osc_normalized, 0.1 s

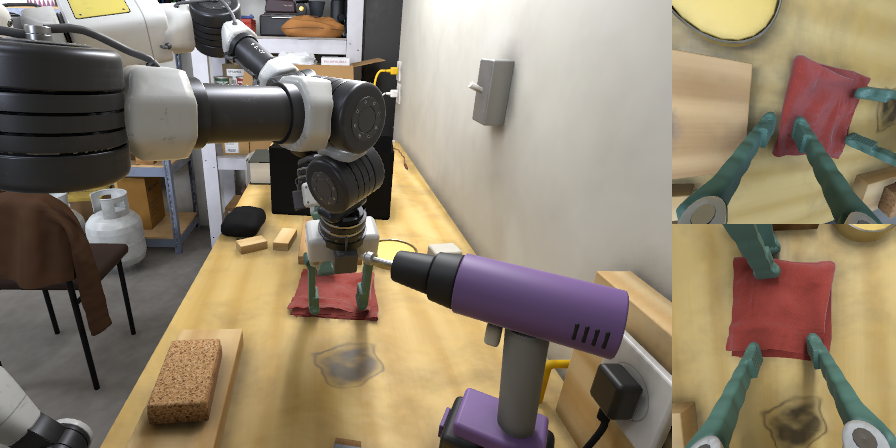R 682 49 920, -1 33 -95, 99 13 3, 62. L 662 175 912, 14 -34 -93, -2 -94 34, 24. Camera 662 -543 1309, 2 92 -39, 100 -2 2

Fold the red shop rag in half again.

[0.000, 0.001, -0.028, 0.000, 0.000, 0.000, 0.00, 0.000, 0.000, 0.000, 0.000, 0.000, 0.000, 0.62]
